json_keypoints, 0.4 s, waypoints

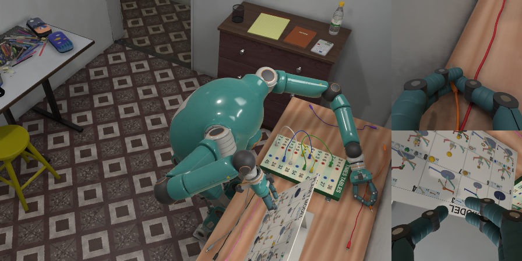R 367 -397 1079, 46 21 -86, -49 87 -5, 22, tips 0 -20 145, 12 19 146, -12 19 146. L 698 6 775, 56 -64 -53, -82 -33 -47, 0, tips 0 5 142, 12 0 145, -12 -13 147. Base. Camera 488 -1174 2193, -33 61 -72, 88 48 0
{"right": {"points": [312.5, -421.7, 1183.1, 377.5, -414.8, 1080.3, 357.1, -378.4, 1078.3], "thumb": [0.0, -20.0, 145.5], "index": [11.5, 18.6, 146.4], "middle": [-11.5, 19.0, 146.2]}, "left": {"points": [630.0, 82.2, 838.0, 689.5, 2.6, 770.0, 705.8, 9.3, 779.4], "thumb": [0.0, 5.2, 142.3], "index": [11.5, -0.2, 144.9], "middle": [-11.5, -13.0, 146.6]}, "base": [0.0, 0.0, 0.000]}

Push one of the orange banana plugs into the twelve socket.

{"right": {"points": [313.5, -421.5, 1182.9, 378.3, -414.4, 1080.1, 358.0, -378.4, 1078.2], "thumb": [0.0, -19.2, 145.5], "index": [11.5, 18.7, 146.3], "middle": [-11.5, 19.8, 146.7]}, "left": {"points": [629.3, 83.2, 842.1, 688.5, 4.4, 773.0, 704.9, 11.0, 782.3], "thumb": [0.0, -9.9, 134.4], "index": [11.5, 12.8, 137.9], "middle": [-11.5, 6.0, 138.6]}, "base": [-0.1, 0.1, 0.000]}
